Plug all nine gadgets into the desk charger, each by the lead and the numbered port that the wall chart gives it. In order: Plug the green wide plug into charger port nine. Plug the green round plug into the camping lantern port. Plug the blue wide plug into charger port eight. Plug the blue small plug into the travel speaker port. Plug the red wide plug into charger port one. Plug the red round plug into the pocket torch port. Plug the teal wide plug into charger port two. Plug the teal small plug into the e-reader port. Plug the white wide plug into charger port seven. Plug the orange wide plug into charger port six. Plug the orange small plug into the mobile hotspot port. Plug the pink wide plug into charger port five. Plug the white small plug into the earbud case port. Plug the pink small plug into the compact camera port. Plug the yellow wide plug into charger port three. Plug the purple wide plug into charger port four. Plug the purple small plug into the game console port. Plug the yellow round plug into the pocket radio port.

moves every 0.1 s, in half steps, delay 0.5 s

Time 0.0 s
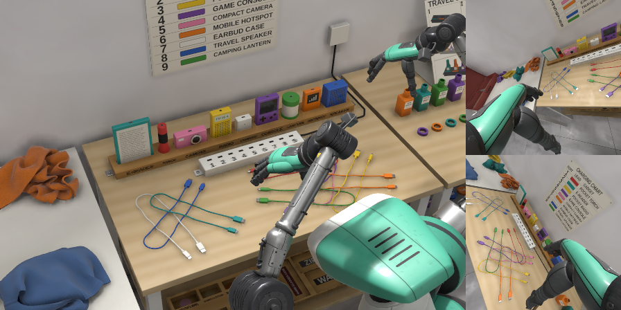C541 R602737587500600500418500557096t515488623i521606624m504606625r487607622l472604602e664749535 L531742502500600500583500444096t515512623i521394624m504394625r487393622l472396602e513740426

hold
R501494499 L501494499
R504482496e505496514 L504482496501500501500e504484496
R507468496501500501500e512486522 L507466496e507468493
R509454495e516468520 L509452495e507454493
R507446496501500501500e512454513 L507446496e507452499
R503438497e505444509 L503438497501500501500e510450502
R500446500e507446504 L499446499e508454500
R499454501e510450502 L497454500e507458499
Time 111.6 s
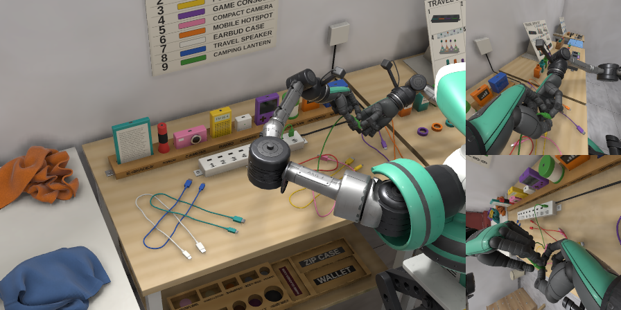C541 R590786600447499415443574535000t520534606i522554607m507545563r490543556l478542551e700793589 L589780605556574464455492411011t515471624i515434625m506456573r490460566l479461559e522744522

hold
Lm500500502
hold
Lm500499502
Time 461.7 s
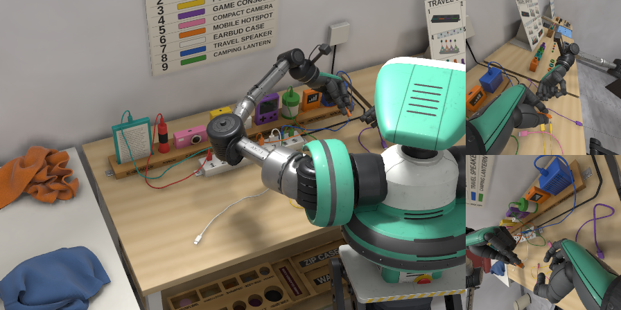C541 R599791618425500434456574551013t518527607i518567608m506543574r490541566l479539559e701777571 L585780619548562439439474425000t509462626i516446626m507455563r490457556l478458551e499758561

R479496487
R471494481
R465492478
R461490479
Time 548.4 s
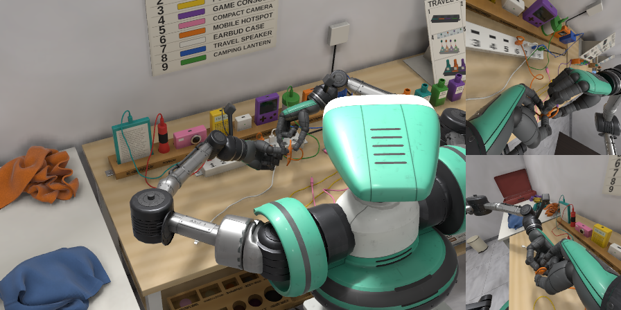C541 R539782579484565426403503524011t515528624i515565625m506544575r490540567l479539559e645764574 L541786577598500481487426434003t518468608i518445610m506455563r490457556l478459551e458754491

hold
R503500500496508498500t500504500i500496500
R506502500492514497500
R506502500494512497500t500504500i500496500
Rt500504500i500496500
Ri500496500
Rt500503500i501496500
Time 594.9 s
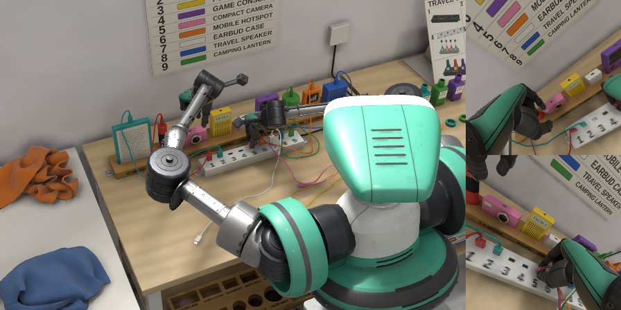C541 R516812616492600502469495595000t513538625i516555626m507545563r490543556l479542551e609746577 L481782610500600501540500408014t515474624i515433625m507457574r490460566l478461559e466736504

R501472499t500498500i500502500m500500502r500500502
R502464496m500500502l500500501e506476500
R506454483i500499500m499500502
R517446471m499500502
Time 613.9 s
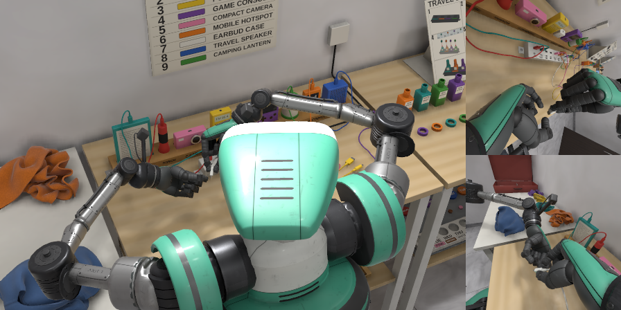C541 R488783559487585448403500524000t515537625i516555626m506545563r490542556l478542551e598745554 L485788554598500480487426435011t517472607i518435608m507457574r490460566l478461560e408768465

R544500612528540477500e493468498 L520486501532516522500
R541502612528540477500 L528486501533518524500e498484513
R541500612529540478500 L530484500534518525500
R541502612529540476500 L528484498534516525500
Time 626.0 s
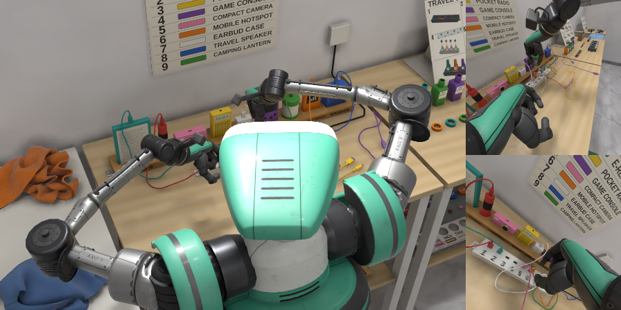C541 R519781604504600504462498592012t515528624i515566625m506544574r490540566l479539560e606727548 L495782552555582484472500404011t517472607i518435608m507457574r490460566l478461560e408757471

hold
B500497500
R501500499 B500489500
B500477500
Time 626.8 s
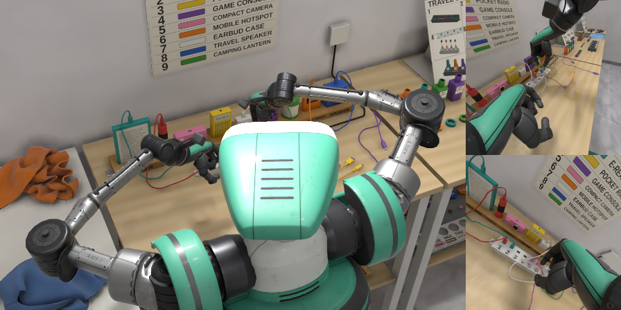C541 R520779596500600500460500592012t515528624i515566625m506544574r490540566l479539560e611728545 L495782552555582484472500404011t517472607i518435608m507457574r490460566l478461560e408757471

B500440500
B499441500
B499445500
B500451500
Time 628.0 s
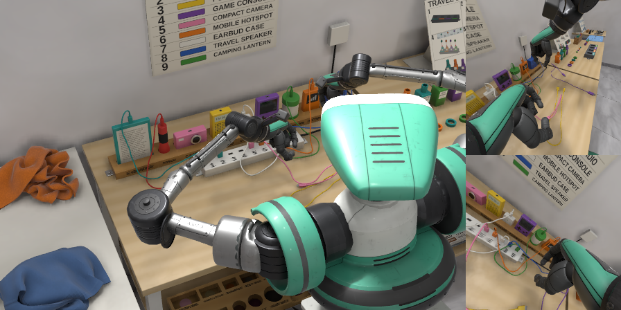C541 R570780618500600500460500592012t515528624i515566625m506544574r490540566l479539560e660728567 L545782574555582484472499404011t517472607i518435608m507457574r490460566l478461560e457757492

hold
hold
hold
Rt500498501i500502501
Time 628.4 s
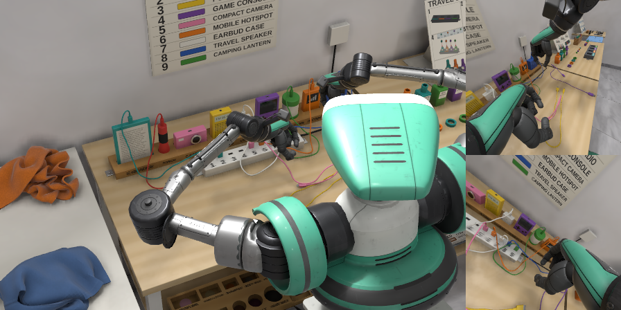C541 R570779617500600500460500592012t515528624i515566625m506544574r490540566l479539560e661728567 L545782574555582484472500404011t517472607i518435608m507457574r490460566l478461560e458757493

Rt499489502i499513502
Rt499475502i499527501
Rt500467499i500532498
Rt501471497i501525496
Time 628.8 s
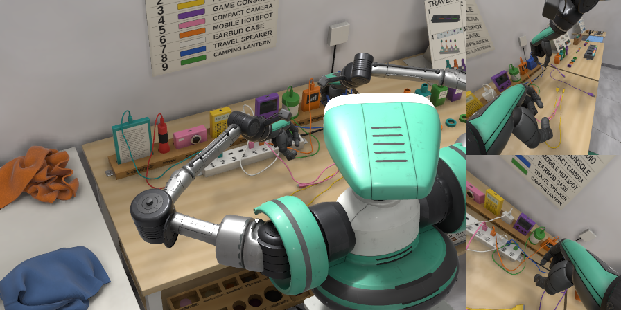C541 R570779618500600500460500592012t515528624i515566625m506544574r490540566l479539560e661728567 L545782574555582484472500404011t517472607i518435608m507457574r490460566l478461560e458757493

hold
hold
hold
hold
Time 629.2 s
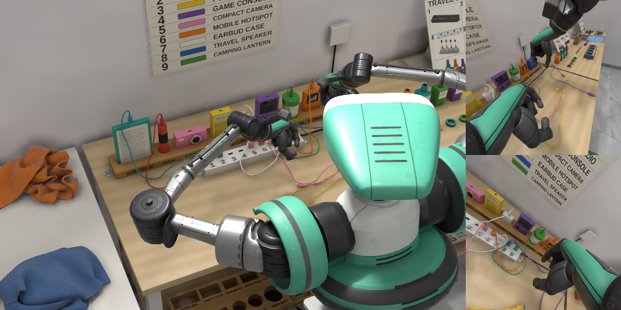C541 R570779618500600500460500592031t514516626i514580628m506544574r490540566l479539560e661728567 L545782574555582484472500404011t517472607i518435608m507457574r490460566l478461560e458757493

hold
Lt501503505i499495507
Lt500514514i497482515
Lt499528517i497468515
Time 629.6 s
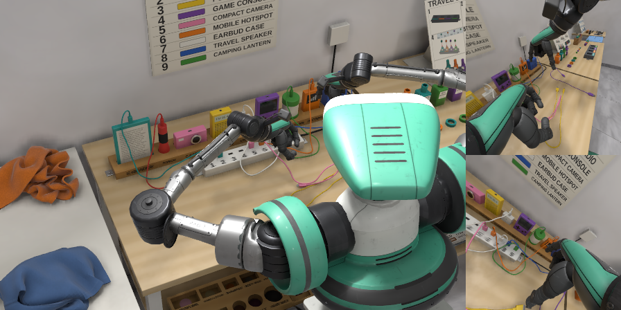C541 R570779618500600500460500592071t515488623i515605624m506544574r490540566l479539560e661728567 L545782574555582484472500404011t517472607i518435608m507457574r490460566l478461560e458757493

Lt499532511i499470508
Lt499525502
Lt498513498i501492498
Lt498506498
hold
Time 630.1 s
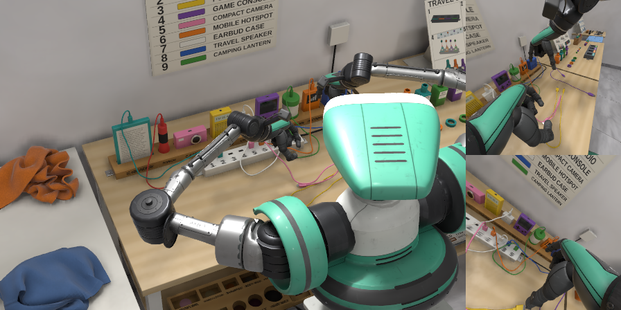C541 R570779618500600500460500592072t515488623i515605624m506544574r490540566l479539560e661728567 L545782574555582484472500404027t518481618i515421621m507457574r490460566l478461560e458757493

Li500499500
hold
hold
R499502496500494500500t500511502i500488502 L497498500t500489502i500513502
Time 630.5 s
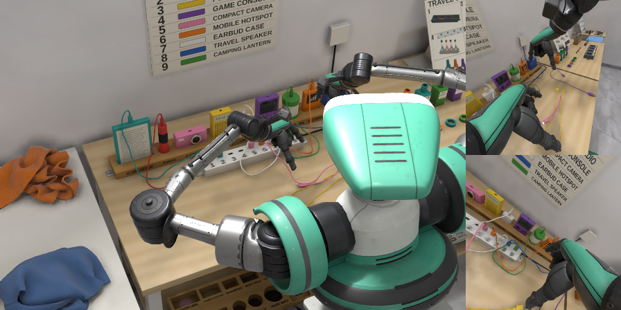C541 R570779618500600500460500592072t515488623i515605624m506544574r490540566l479539560e661728567 L545782574555582484472500404069t516511623i515396624m507457574r490460566l478461560e458757493

R497504494500484500500t500516501i500483498 L493496498499502499500t500483502i500517502
R495508488500472500500t500515498i500484495 L487494498t500484501i500515501
R491512484500462500500t500511493i500488487 L482494498499504496500t500489500i500511500
R489518480500450500500t500511486i501488486 L476492498499504496500t500489500i500511500
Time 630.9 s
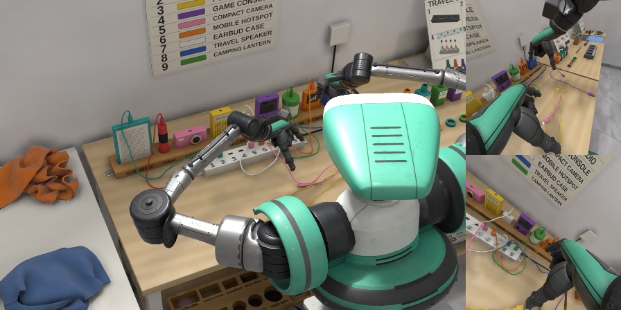C541 R570779618500600500460500592072t515488623i515605624m506544574r490540566l479539560e661728567 L545782574555582484472500404072t515512623i515394624m507457574r490460566l478461560e458757493

R487520477500442500500t500510485i501490489 L472490499499506496500t500486500i500511500
R487520477499440501500t501510489i501490495 L470488498499506496500t500488500i500511500
R488520476497440500500t501511495e504512502 L470490498499506496500t500491500i500512500
R488520476500438500500t501509498i501495500e496510504 L470488498499506496500t500491500i500506500
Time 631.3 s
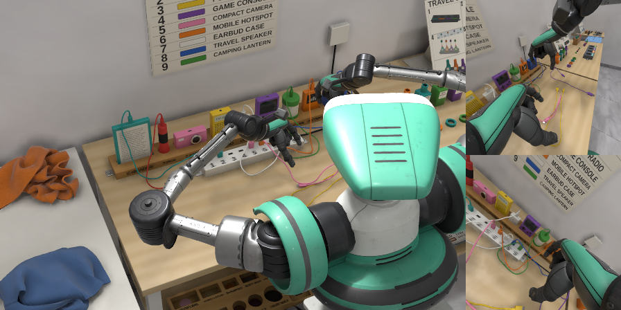C541 R569781616500600500448500585045t516505623i515586620m506544574r490540566l479539560e663730567 L544781574555581483471500404046t515495625i515412626m507457574r490460566l478461560e458757492

R485518475500438500500t500503500 L470490498496506496500t500492500i500506500
R485520475500438500500 L470490498496506496500t500498499i500506499
R487522477499438501500t500499500 L470490498497506494500t501494498i501512497m500500498r500500498l501499498
R488520476499438501500t500499500i500499500 L469488499499506496500t500499500i500502500m499500500r500500501l501500500
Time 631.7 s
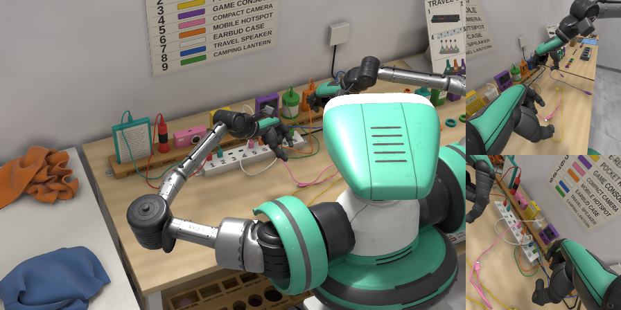C541 R567785612500600500419500559025t516518607i517572607m506544574r490540566l479539560e665733566 L538779573557579480467500405024t515481625i515426626m507457574r490460566l478461560e457758489

R488520476500438500500t500502499i500496499m500500499r500500499l500500499 L470488498499506496500t501493499i501505499m499500499r500500499l500500499
R487520474500438500500t500501500i499500500m500500501r500500501l501500500e468512519 L472488496499506496500t501488497i502509497m500500497r500500497l500500498
R487520477500438500500t500504499i500497499m500500499r500500499l500500499 L470490498496506496500t500501500i500498500m500500501r500500501l500500501
R487520477500438500500t501501501i500502501m500500501r500500501l500500501 L470490498496506496500t499506502i498492502r500500502
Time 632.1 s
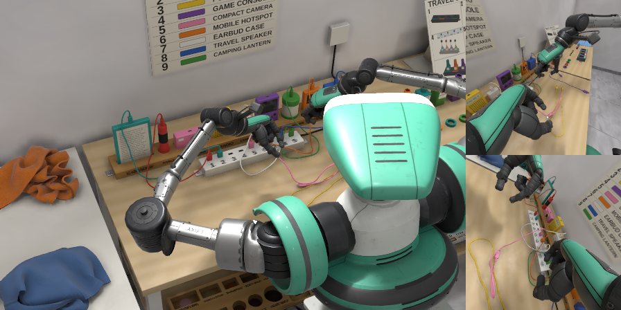C541 R564789607500600500402500519018t517523607i517568607m506544574r490540566l479539560e664736568 L532777573559577476463499407013t515474624i515435625m507457574r490460566l478461560e457758488

R487520477499440499500 L472490499499506496500
R488522476499440499500 L472490499499506496500
R487520474500438500500e447510519 L470490498499506496500
R485520475500438500500e443508518 L470490498497506494500
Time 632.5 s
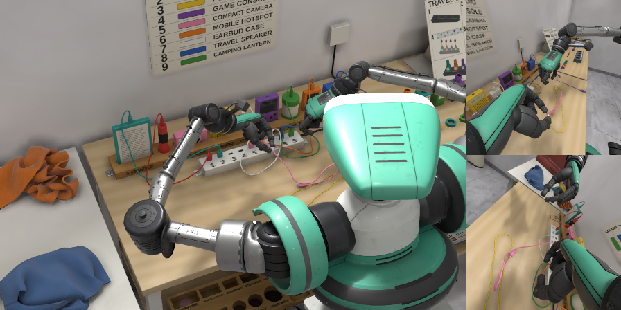C541 R561793602500600500403500476016t517525606i517567607m506544574r490540566l479539559e659740571 L526775572560575473460500409000t516464622i517445623m506457571r490460563l478461558e456758486

R485522475500440500500e443510515 L470490498497506494500
R485528473500440500500e441514513 L470488498497506497500
R486534470500440500500e442514511 L472488496497506497500
R484540468500440500500e442518508 L473488498499506496500
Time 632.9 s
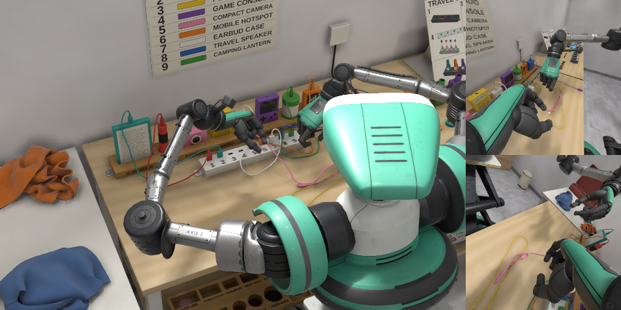C541 R559797597500600500422500438015t518526607i517568608m506544574r490540566l478539560e650743575 L520773572562573469456500410011t515472625i515435625m506457574r490460566l479461560e456759486

R483542470500440500500e439518505 L472488499499506496500
R484544471500446500500e443518504 L473492498499506496500
R487536474500454500500 L477492496497504497500
R492528480500466500500 L485494498
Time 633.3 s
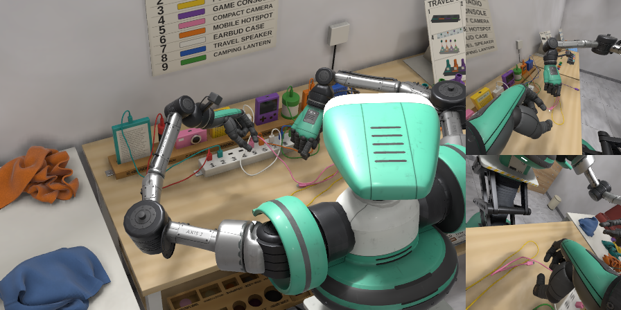C541 R556803592499600500455500411015t518526607i517568608m506544574r490540566l478539560e639745578 L514771571562570466452499412011t515472625i515435625m506457574r490460566l479461560e456759487

R493516487500478500500 L492494500499502499500
R497508494500490500500 L496496498
hold
hold
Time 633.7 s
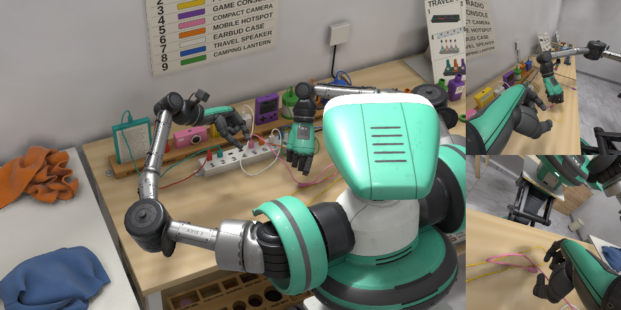C541 R553811586499600500493500400015t518526607i517568608m506544574r490540566l478539560e627749579 L508769571563568462449500414011t515472625i515435625m506457574r490460566l479461560e456758488

L500500500
hold
R500502503500498500500
R500508508
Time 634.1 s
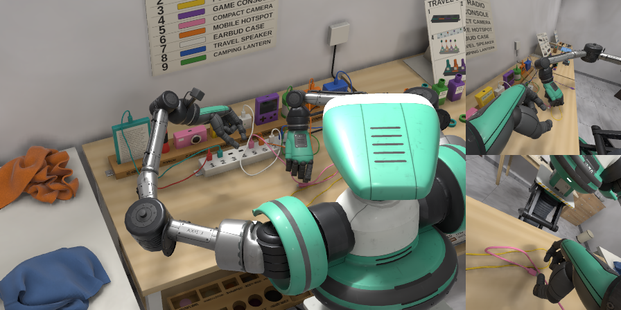C541 R551814583499600499507499400015t518526607i517568608m506544574r490540566l478539560e622751579 L506768571563567461448500415011t515472625i515435625m506457574r490460566l479461560e457758488

R498516518501496499500
R498522524501496499500
R496526525500496500500
R498530524500496500500
R499528514
R501524501
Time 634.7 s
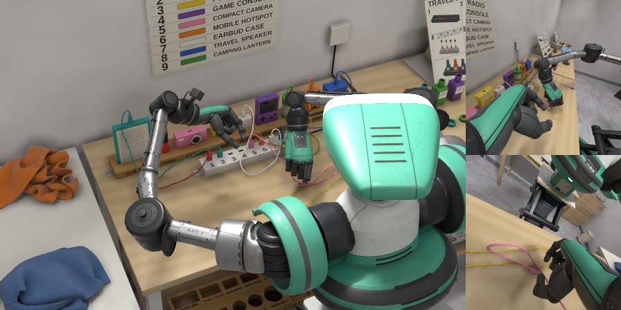C541 R551816584499600499508499400015t518526607i517568608m506544574r490540566l478539560e621752579 L506768571563567461448500415011t515472625i515435625m506457574r490460566l479461560e457758488

R502516490
R502510482e507498502
R502506479e510494502
R502502482
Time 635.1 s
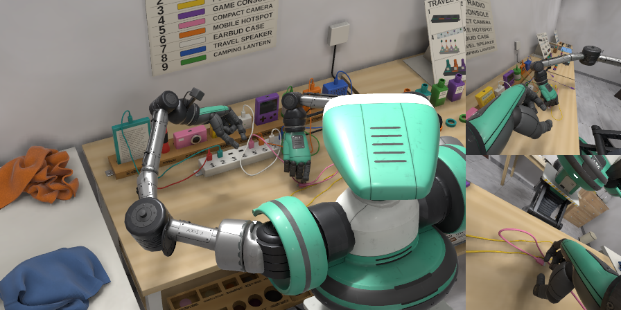C541 R551821589499600499511499401015t518526607i517568608m506544574r490540566l478539560e616754579 L506768571563567461448500415011t515472625i515435625m506457574r490460566l479461560e457758488

R502500485
R502498490
hold
hold
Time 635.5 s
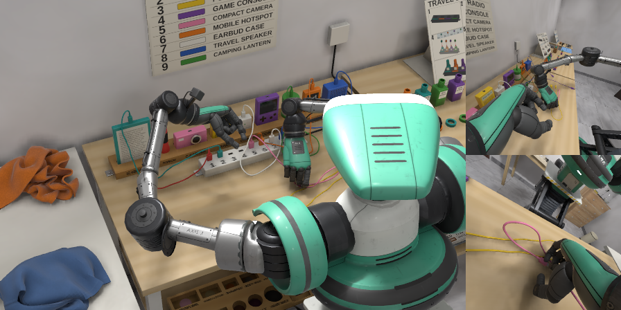C541 R551825587500600500512500401015t518526607i517568608m506544574r490540566l478539560e616756578 L506768571563567461448500415011t515472625i515435625m506457574r490460566l479461560e457758488

hold
hold
hold
R499504499500498500500
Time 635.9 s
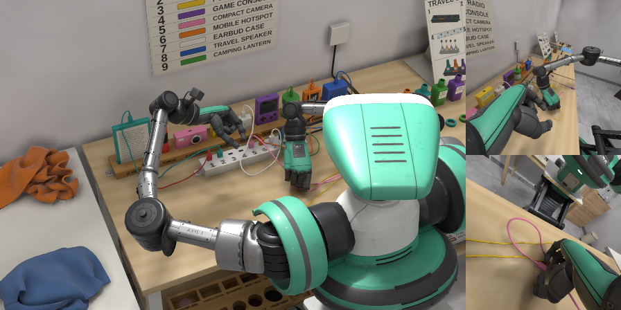C541 R551825585499600500511500401015t518526607i517568608m506544574r490540566l478539560e618755579 L506768571563567461448500415011t515472625i515435625m506457574r490460566l479461560e457758488

R499506499500496500500
R499510499500496500500
R499512499500496500500
R500512500
R500510500t499500499
Ri499501501
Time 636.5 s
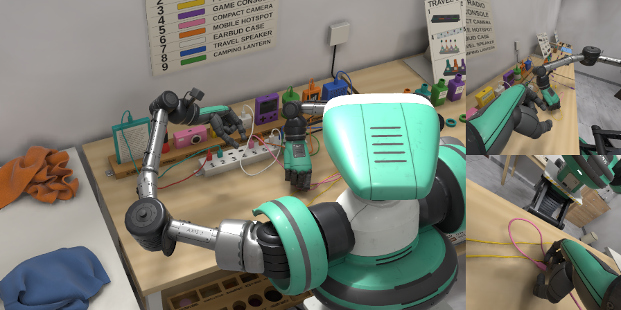C541 R551825585499600500512500401015t518526607i517568608m506544574r490540566l478539560e618755579 L506768571563567461448500415011t515472625i515435625m506457574r490460566l479461560e457758488

R501508501
hold
Ri499501502
Rt501502500i500499502
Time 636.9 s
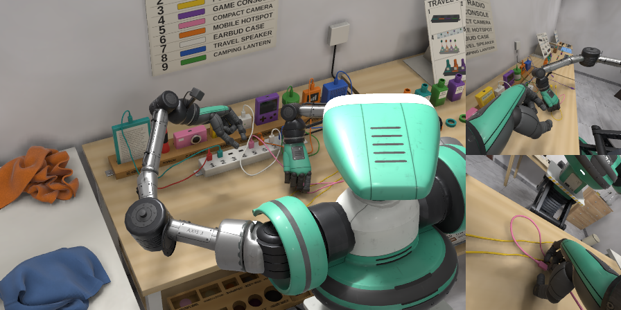C541 R551827584499600499515499401015t518526607i518568607m506544574r490540566l478539560e617756578 L506768571563567461448500415011t515472625i515435625m506457574r490460566l479461560e457758488

R502504496t501504501i500497502
R502502493i500497502
R503502494t500504500i500497501
Ri500496501
hold
R501504501t500502500i500496501
